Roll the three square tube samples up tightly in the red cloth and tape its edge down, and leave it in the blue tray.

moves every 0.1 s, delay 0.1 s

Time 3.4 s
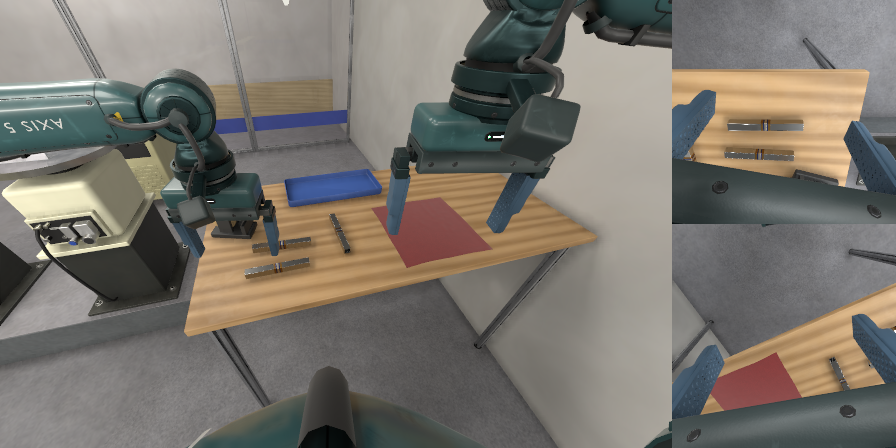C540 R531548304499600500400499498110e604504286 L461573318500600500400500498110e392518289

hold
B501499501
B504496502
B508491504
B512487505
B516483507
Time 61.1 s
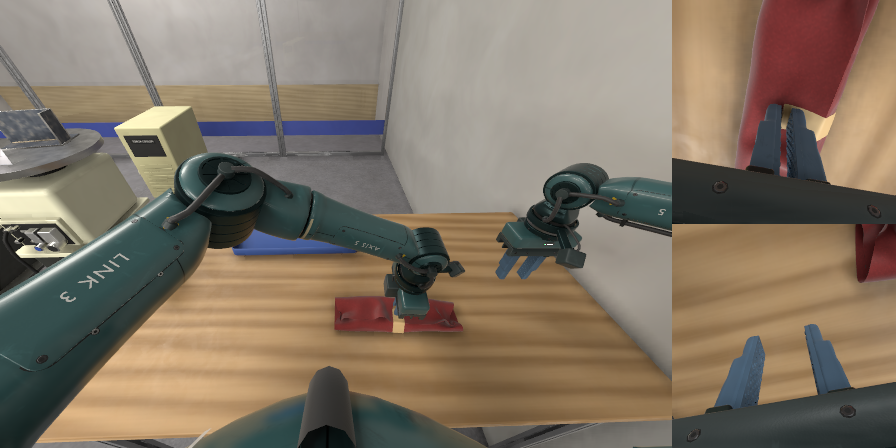C540 R592605332500600500400500500036e628536267 L537626322500599511495511401007e468540307

L500501503
L500502503499500500507
L499502504
L499502503500500500507
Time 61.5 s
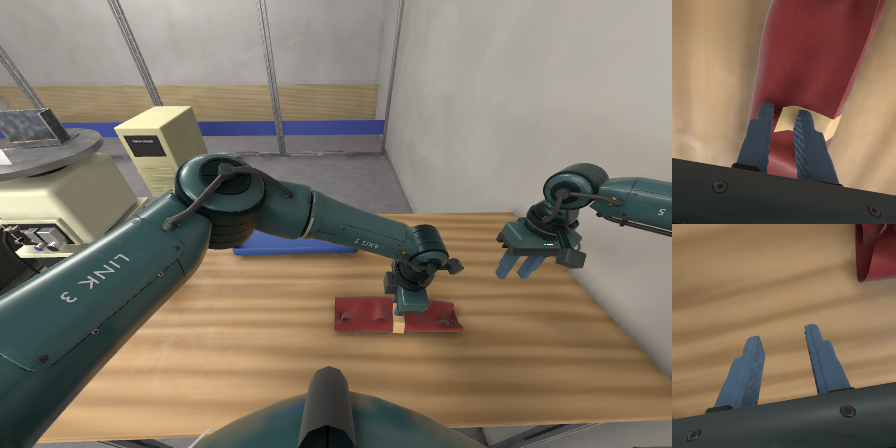C540 R592605332500600500400500500036e628536267 L537626323501599510495510401020e468540307

L499501504
L500502503
L500502503
L500501502
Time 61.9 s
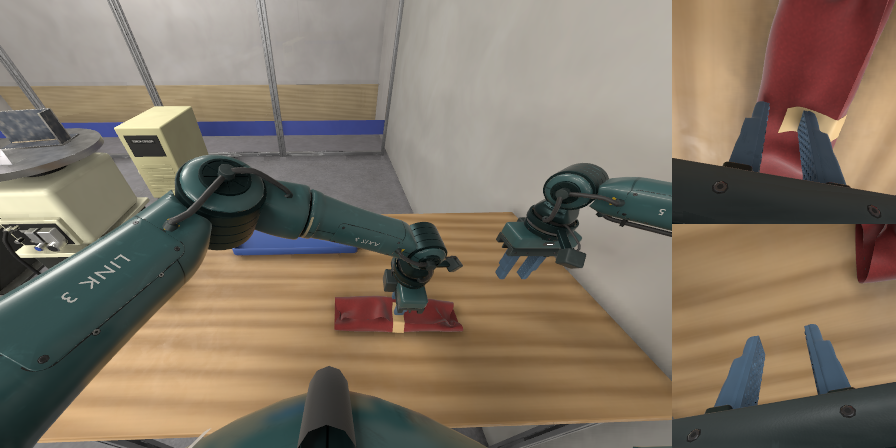C540 R592605332500600500400500500036e628536267 L537626325501599510495510401027e468540307

L499497505
L499494508
L499498509
L500505506
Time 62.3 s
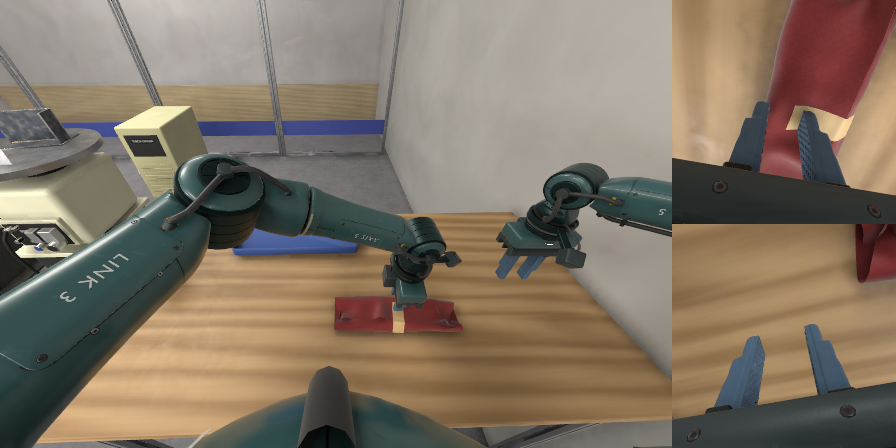C540 R592605332500600500400500500036e628536267 L536625327500599510495510401026e468540307

L500506503
hold
hold
L500491499498500500500
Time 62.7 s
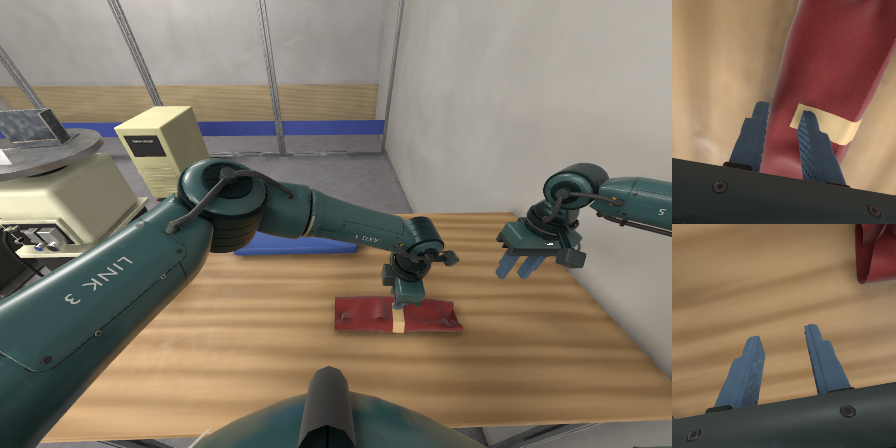C540 R592605332500600500400500500036e628536267 L537626328501599510495510401026e468541307

L500480496495500500540
L498475485493500500540
L495478475493500500540
L496486480495500500540
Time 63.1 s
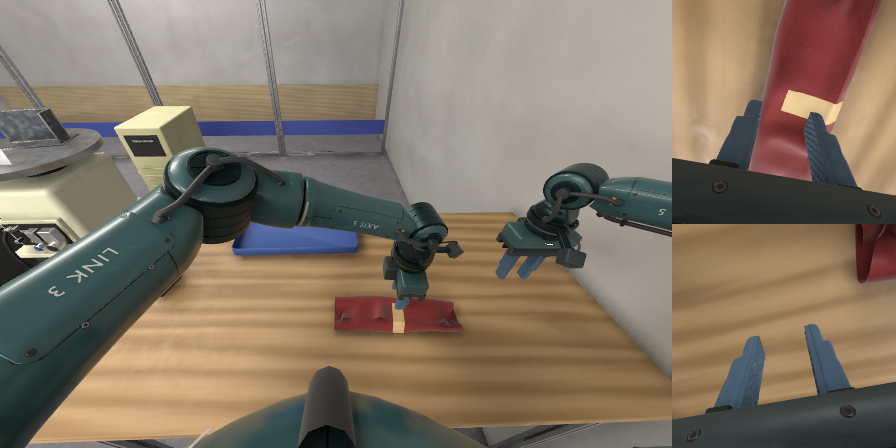C540 R592605332500600500400500500036e628536267 L535617322500600502495502400047e465537308

L498494492498500500540
L500500499499500500539
hold
hold
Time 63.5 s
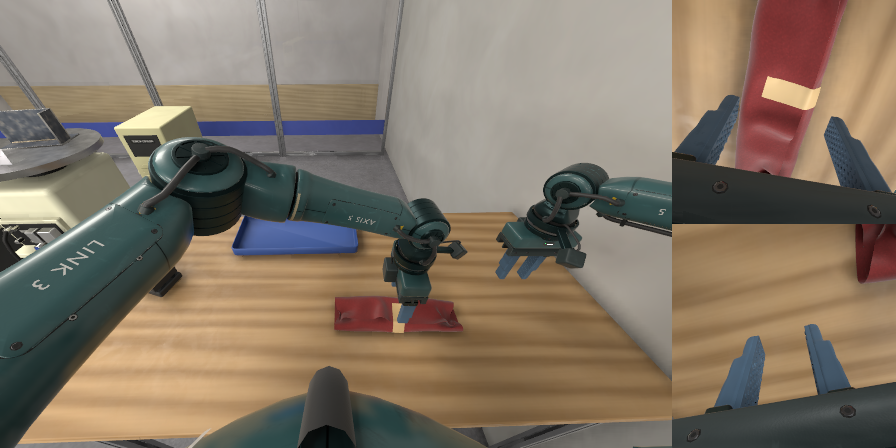C540 R592605332500600500400500500036e628536267 L535616320501600500495500400087e464536308

hold
hold
hold
L500515502500499500496
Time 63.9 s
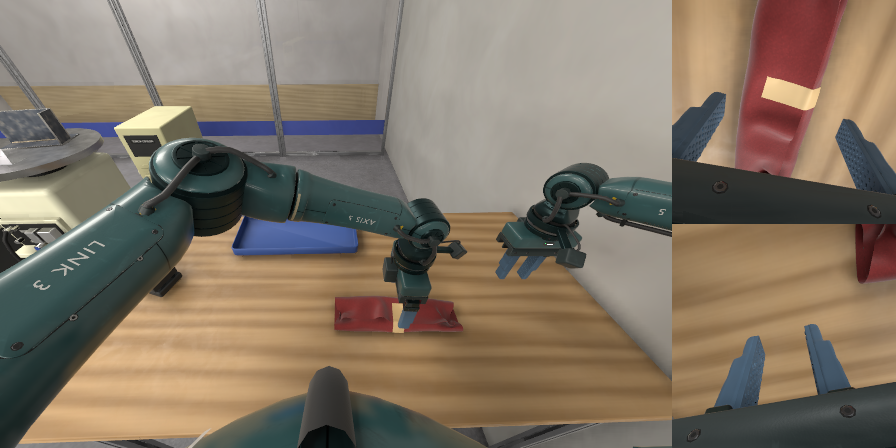C540 R592605332500600500400500500036e628536267 L535616320501600500495500400095e464536308

L500528503
L500530502
L500522502
L500519501
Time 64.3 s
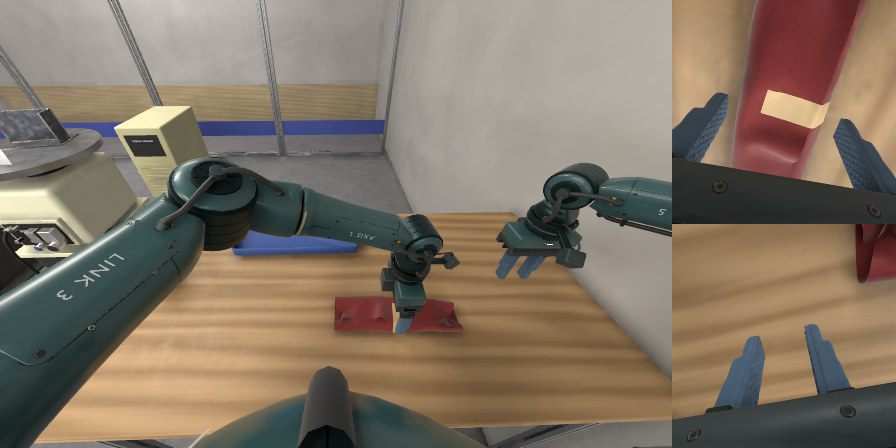C540 R592605332500600500400500500036e628536267 L535627321500600500496500400091e466543308

L500517500
L500511500
hold
hold
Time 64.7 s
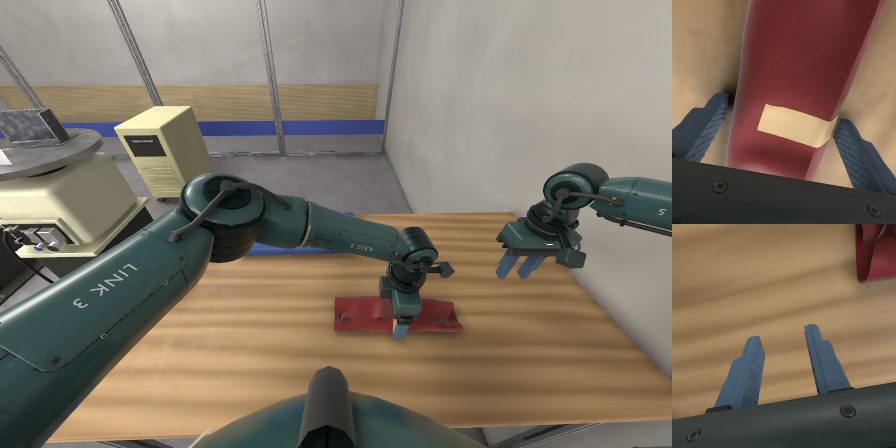C540 R592605332500600500400500500036e628536267 L535631321501600500496500400091e467546307

L500500500500500500496
L500500500
L500500500500500500496
L500500500500500500496
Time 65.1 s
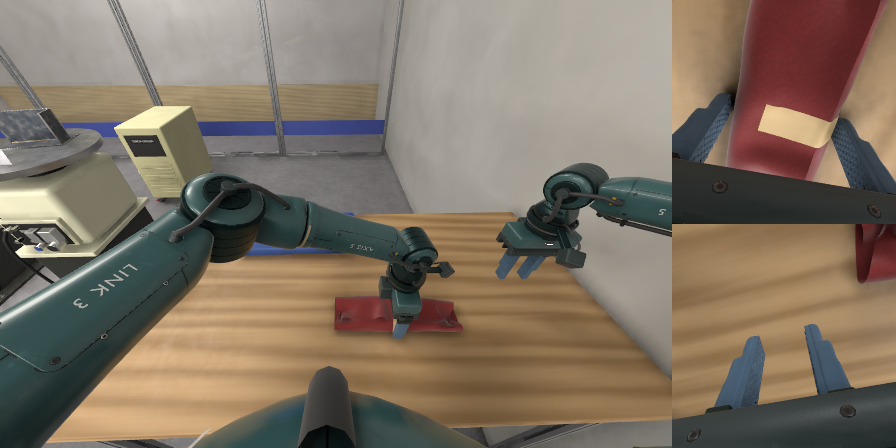C540 R592605332500600500400500500036e628536267 L535631321501600500496500400085e467546307

L500499500500500500496
L500500500500500500496
L500500500500500500496
L500500500500500500496
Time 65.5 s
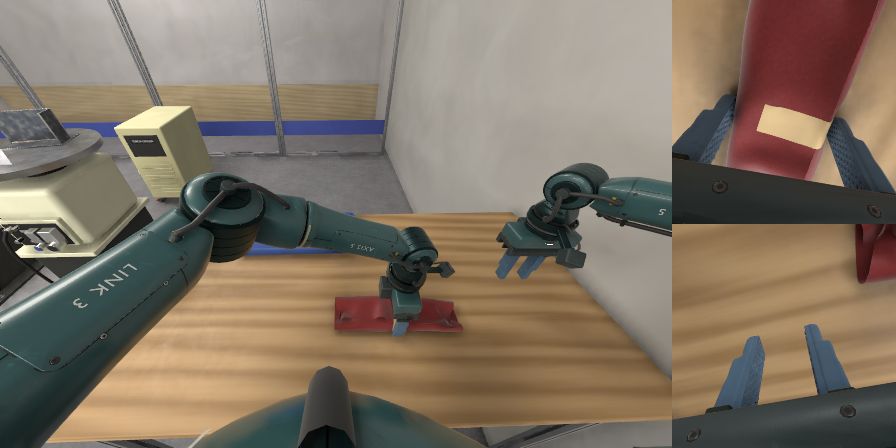C540 R592605332500600500400500500036e628536267 L535631321501600500496500400075e467546307

L500500500500500500496
L500500500500500500496
L500500500500500500496
L500500500500500500496
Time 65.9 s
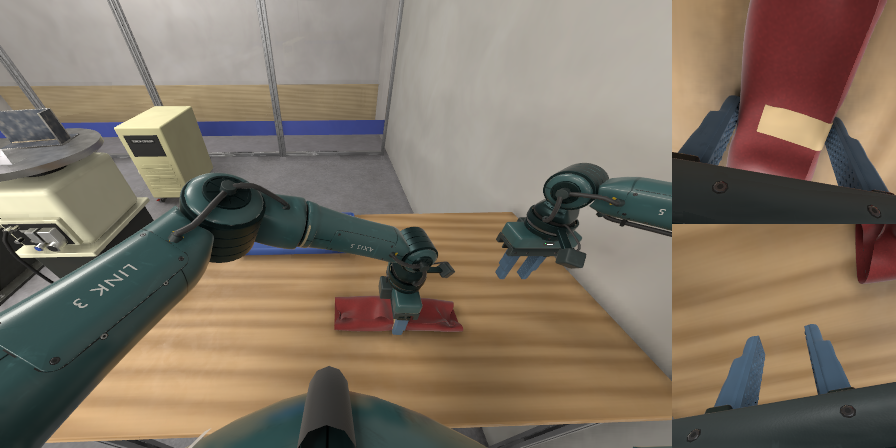C540 R592605332500600500400500500036e628536267 L535631321500600500496500400069e467546307

L500500500500500500496
L500500500500500500496
L500500500500500500496
hold
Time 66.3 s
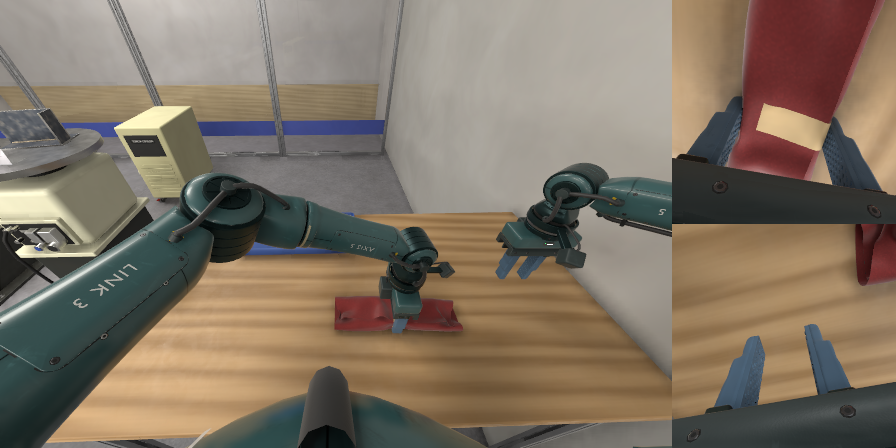C540 R592605332500600500400500500036e628536267 L535631321500600500496500400063e467546307

L500500500500500500496
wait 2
L500487500
L499475502
L494469508
L486471514
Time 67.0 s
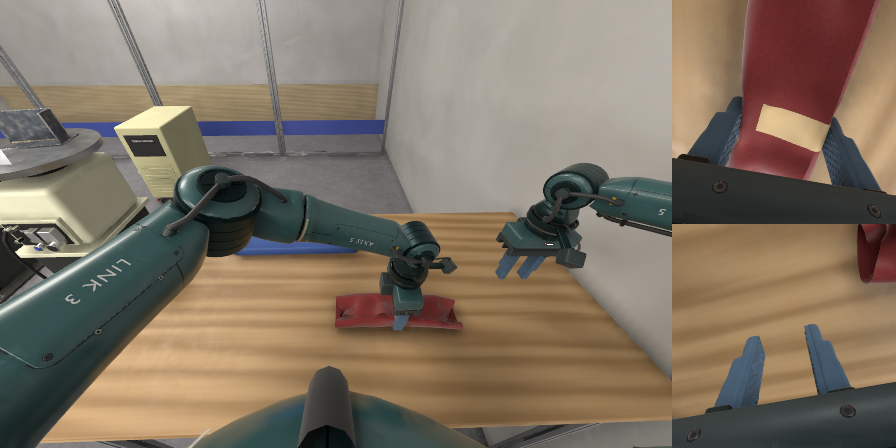C540 R592605332500600500400500500036e628536267 L534623322500600500496500400063e464541308

L475475524
L467480532
L464486537
L464491537
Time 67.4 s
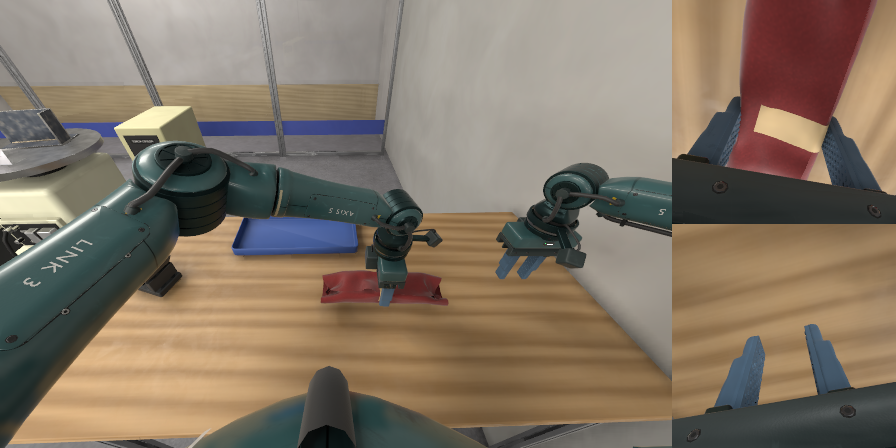C540 R592605332500600500400500500036e628536267 L524616333501600500496500400063e454537310

L464495537500499501500
R500500500 L463498537
L462500538501498500500
L462500538
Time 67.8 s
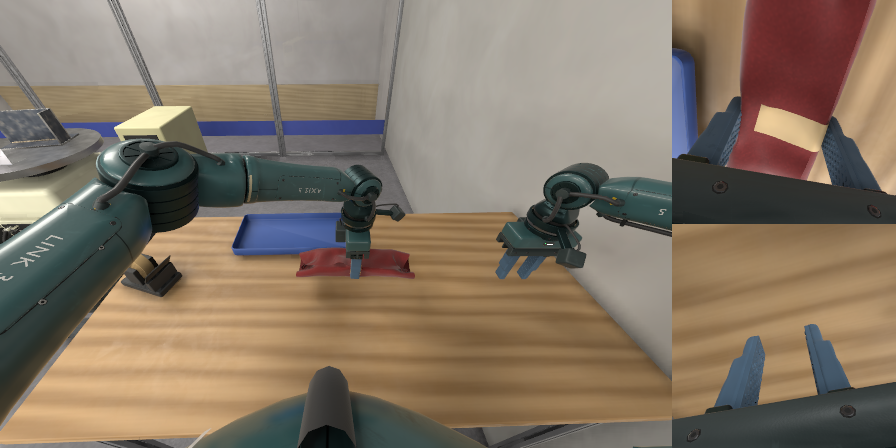C540 R592605332500600500400500500036e628536267 L509615349500600499497499400063e446538311

L463499538
L463499538500499500500
L463499538500498501500
L464499537
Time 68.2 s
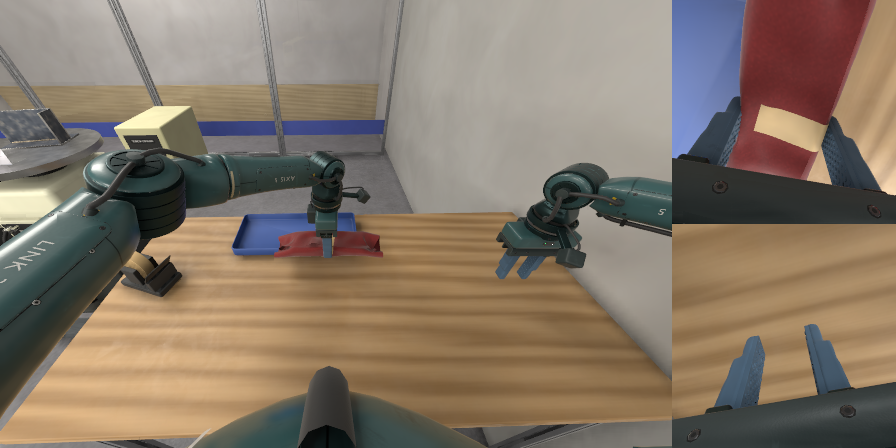C540 R592605332500600500400500500036e628536267 L493615365501600499499499400063e444542311

L471499531501499500500
L477499524501499500500
L481499520
L483498517
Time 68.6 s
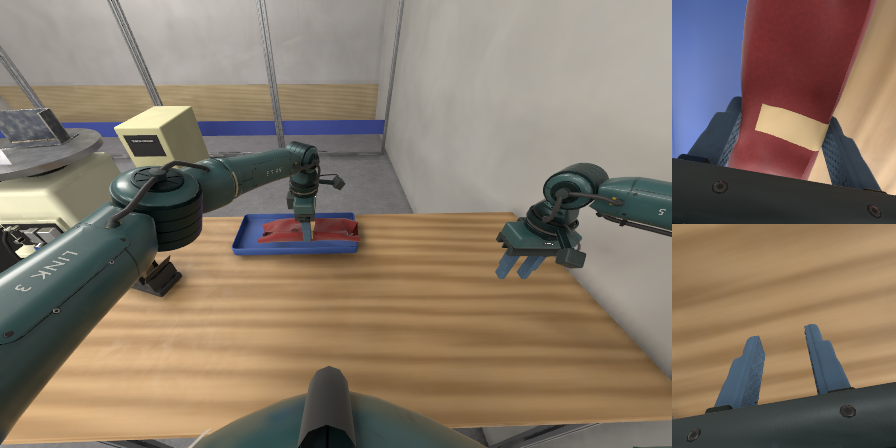C540 R592605332500600500400500500036e628536267 L482615377501600500501500400063e451547311

L490498509
hold
hold
hold
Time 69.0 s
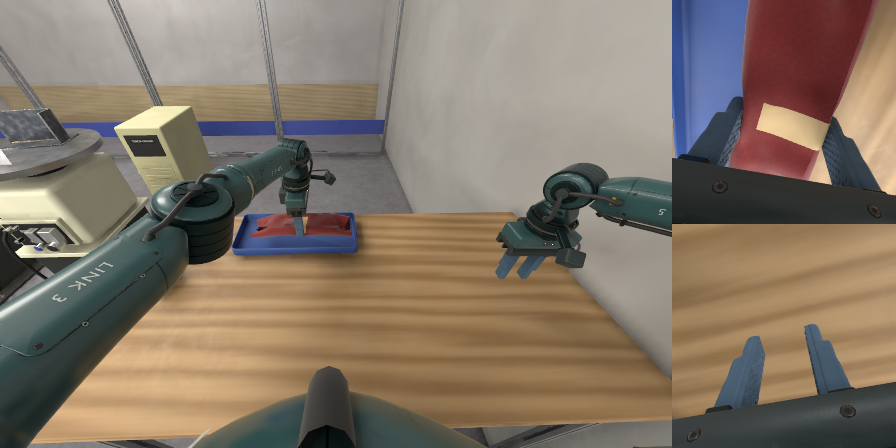C540 R592605332500600500400500500036e628536267 L478615381500600500501500400063e457549309

hold
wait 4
B501500500
B503500499
B505500498
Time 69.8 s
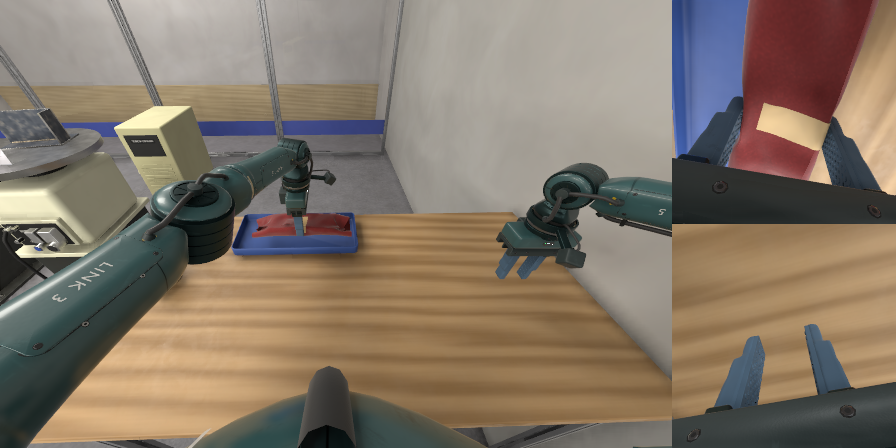C540 R592605332500600500400500500036e628536267 L478615381500600500501500400063e457549310

B507499497
B509499496
L500499500 B510500495
B509500495
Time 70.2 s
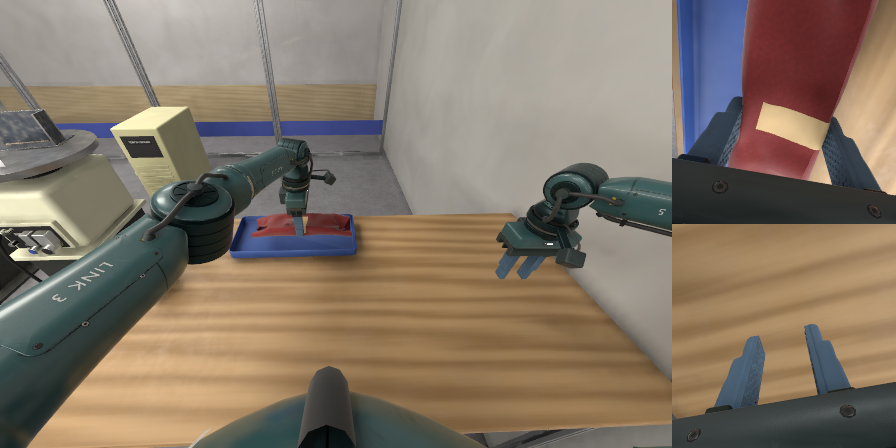C540 R592605332500600500400500500036e628536267 L478615381500600500501500400063e457549310

B508500496
B506500497
B504500499
hold
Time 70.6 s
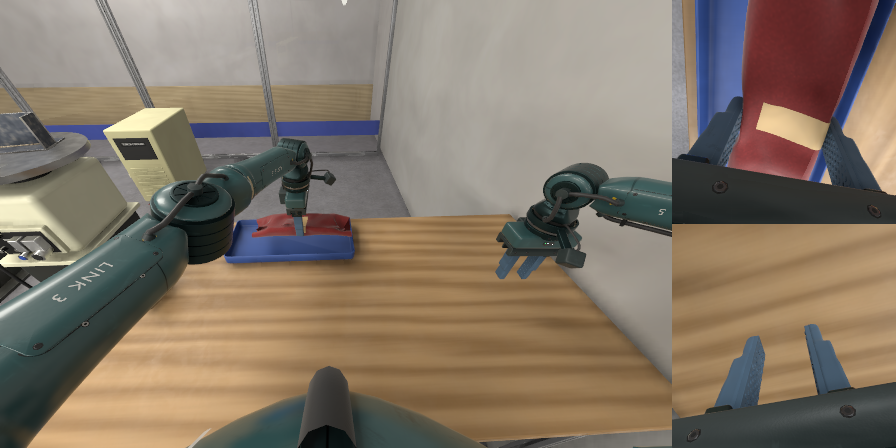C540 R592605332500600500400500500036e628536267 L478616381500600500501500400063e457549309

hold
hold
hold
hold
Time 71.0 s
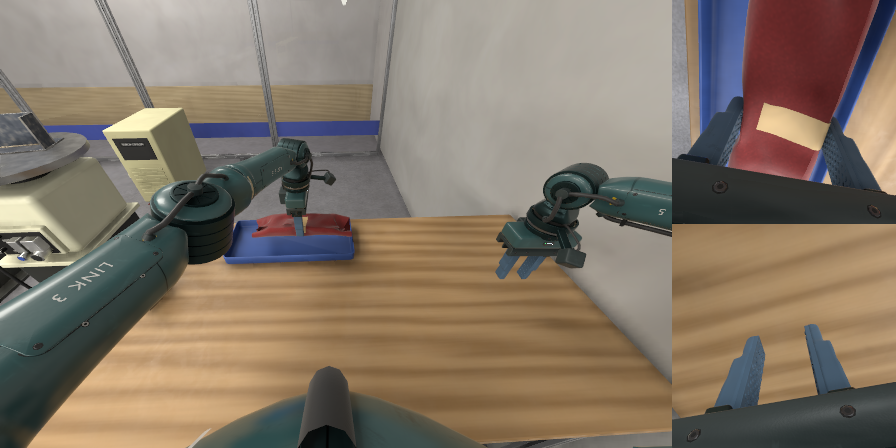C540 R592605332500600500400500500036e628536267 L478615381500600500501500400063e457549309

L489507498500499500500
L479515496500498500500
L475519496500497500500
L482518496
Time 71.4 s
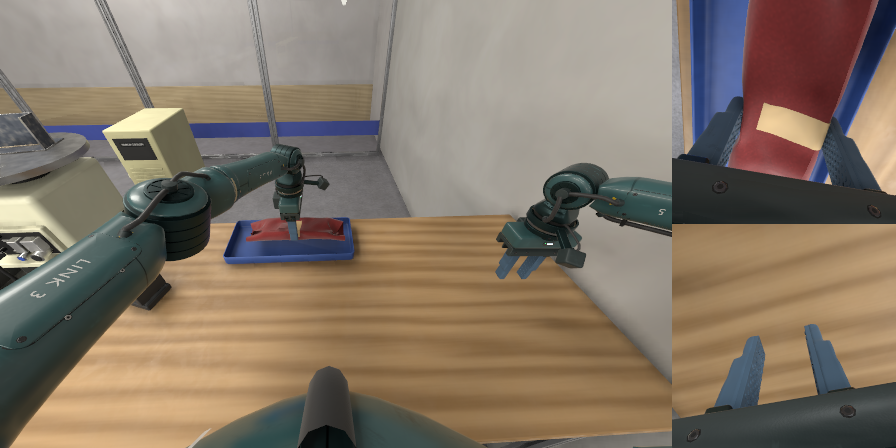C540 R593605332500600500400500500036e628536267 L472621380500600500503500400063e446549311

L491517498500499500500
L497517499
L499517500
L499516500
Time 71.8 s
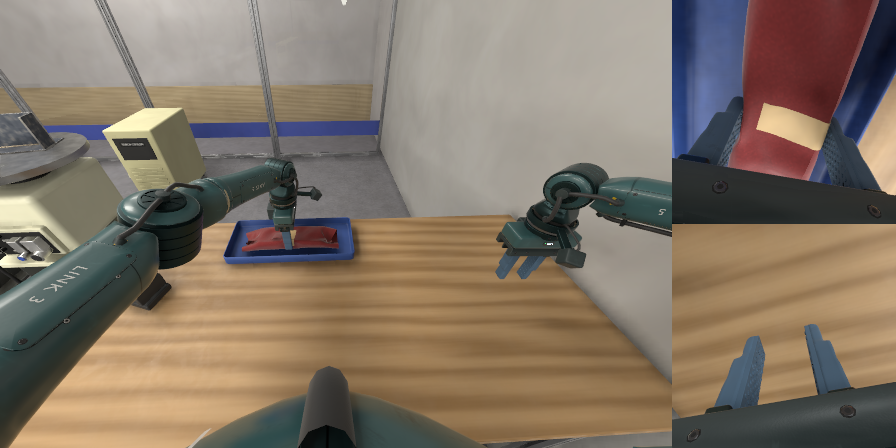C540 R592605332500600500400500500036e628536267 L469628379500600500504500400063e446554310

L500509500
hold
hold
L500501500500500500490
hold
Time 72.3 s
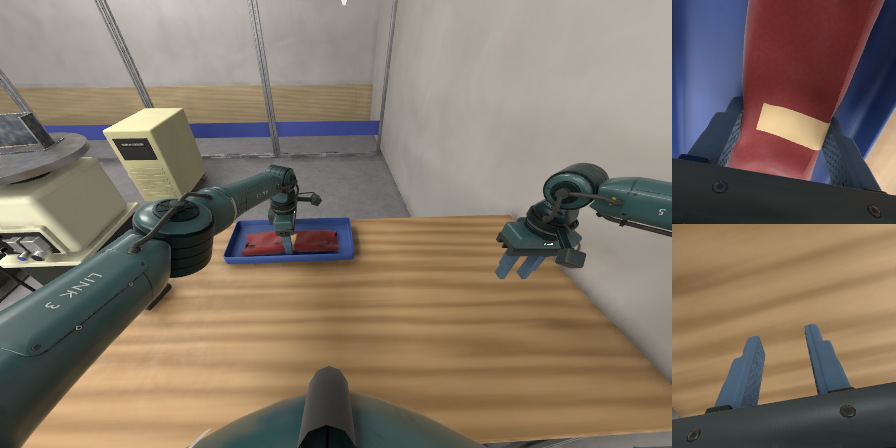C540 R592605332500600500400500500036e628536267 L469631379500600500504500400063e448556310

hold
hold
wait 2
L500501500500500500521
hold
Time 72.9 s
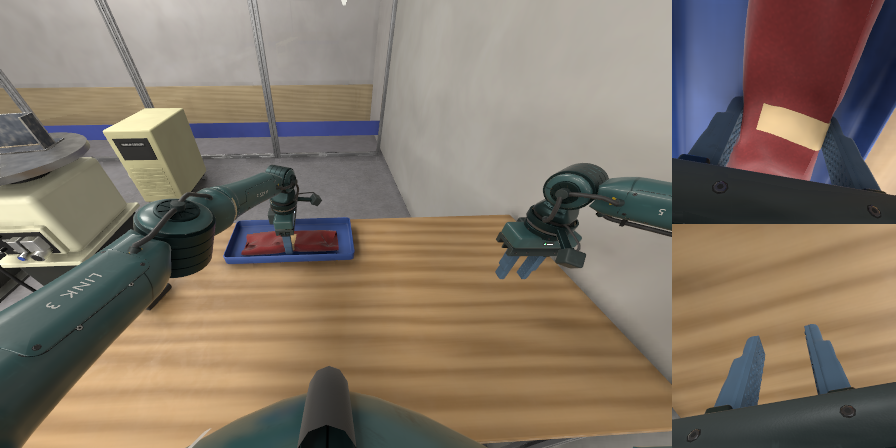C540 R592605332500600500400500500036e628536267 L469631379500600500504500400070e448556310

hold
L501500500
hold
hold
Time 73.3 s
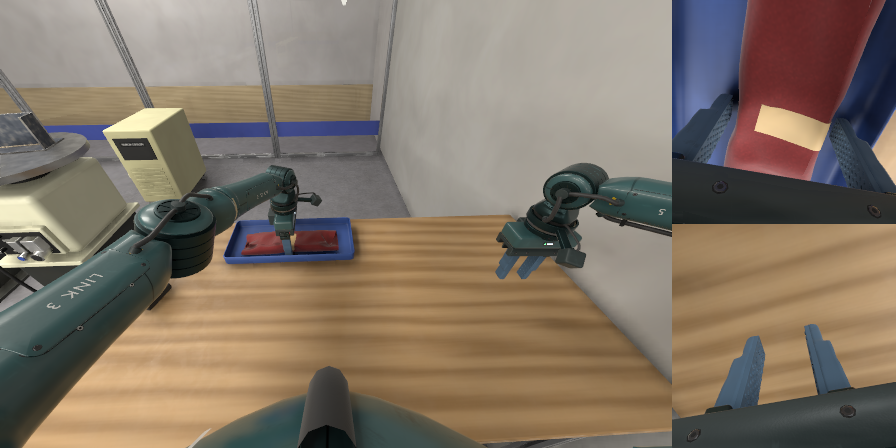C540 R592605332500600500400500500036e628536267 L469631379500600500504500400083e448556310

hold
L500489500
L500473500
L499462499
L500461496
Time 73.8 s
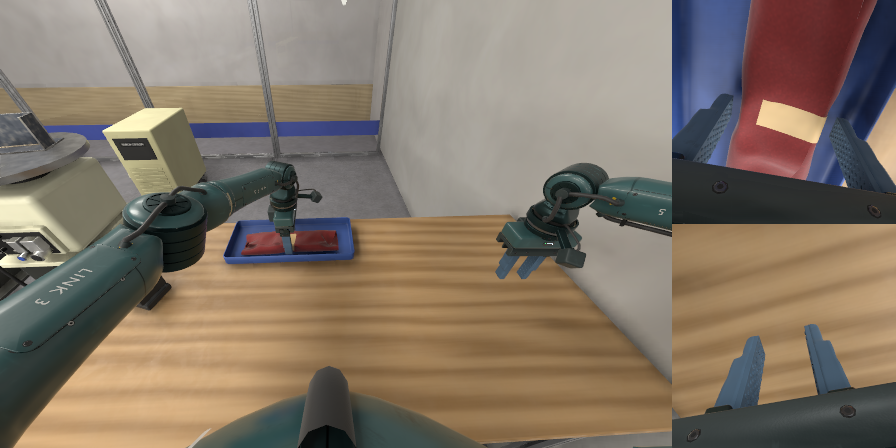C540 R592605332500600500400500500036e628536267 L469624379500600500504500400083e442549311

L501465488
L501468477
L501472465
L501473457499499499500
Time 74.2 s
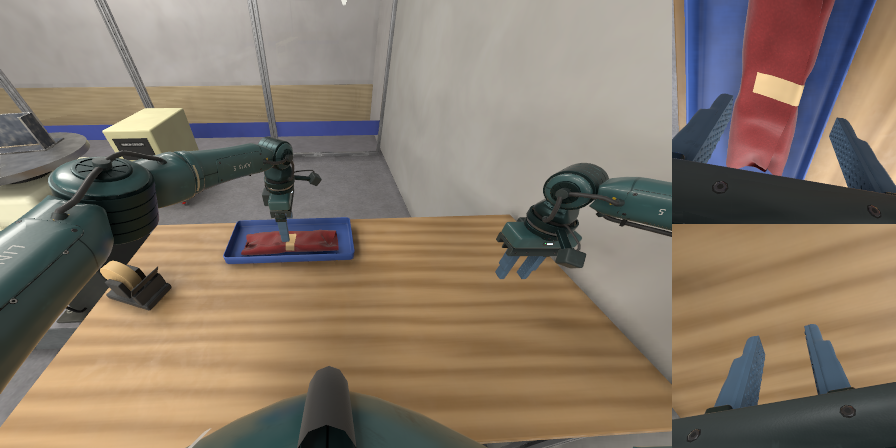C540 R592605332500600500400500500036e628536267 L469609373500600501504501400083e426537310

L502475453
L502475452e468474486
L502482464
L501492483
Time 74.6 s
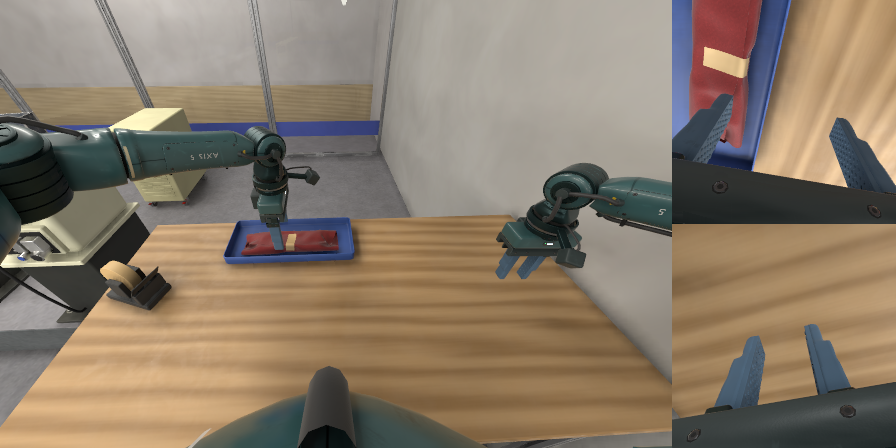C540 R592605332500600500400500500036e628536267 L470599354500600501504501400083e413527304

L500499496
hold
hold
hold
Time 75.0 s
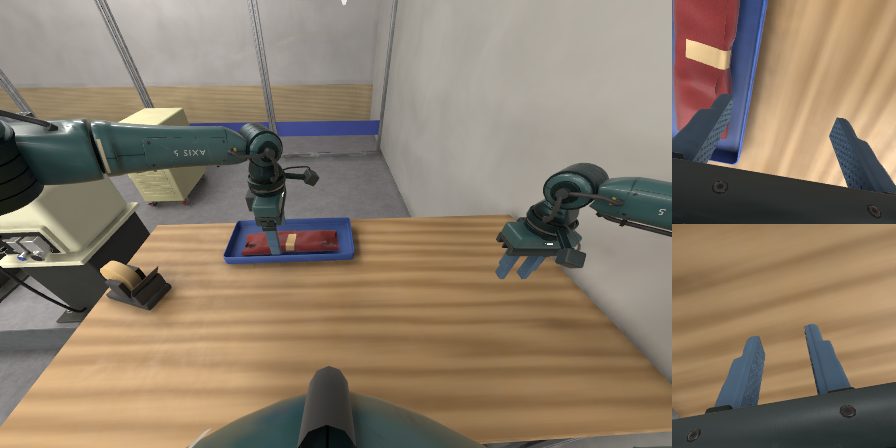C540 R592605332500600500400500500036e628536267 L469598352500600501505501400083e412527304

hold
hold
hold
hold
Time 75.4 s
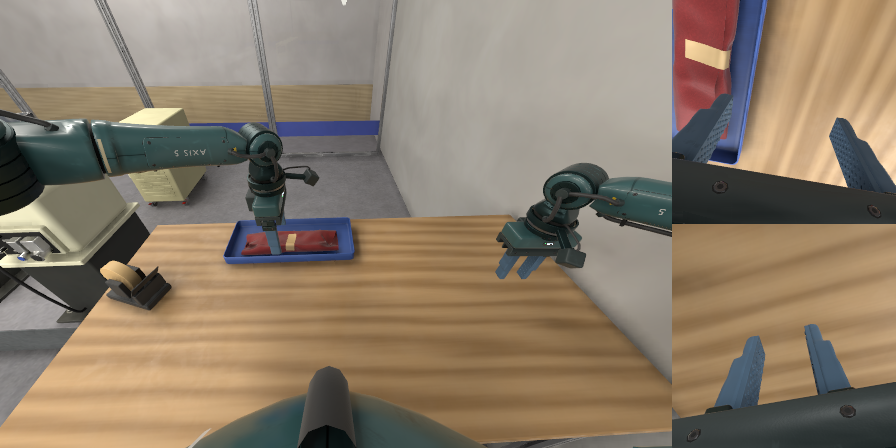C540 R592605332500600500400500500036e628536267 L470598352500600500505500400083e412527304

hold
hold
hold
hold
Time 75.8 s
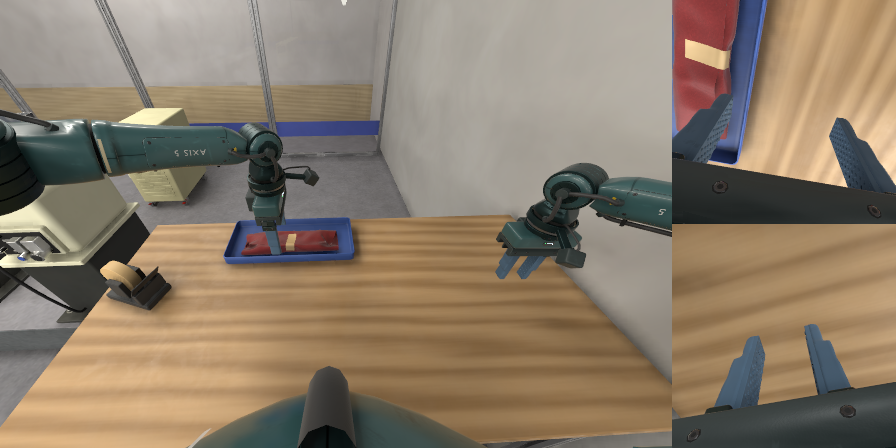C540 R592605332500600500400500500036e628536267 L470598352500600500505500400083e412527304

done
